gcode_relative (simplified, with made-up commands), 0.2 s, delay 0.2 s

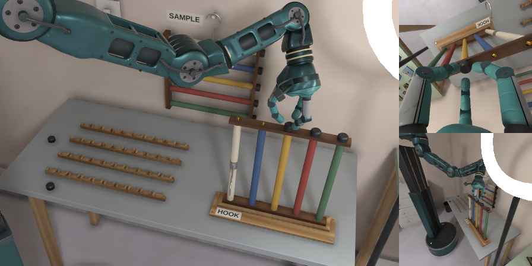R 600 -190 1081, 0 1 -100, 25 97 1, 28, tips 0 -22 152, 20 11 152, -19 11 152. Base. Camera -105 -744 1759, 46 61 -64, 80 -59 2

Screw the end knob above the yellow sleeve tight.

G91 G1 X-0.5 Y0.1 Z-0.4 A0.0 B-0.1 C22.4 S30.3
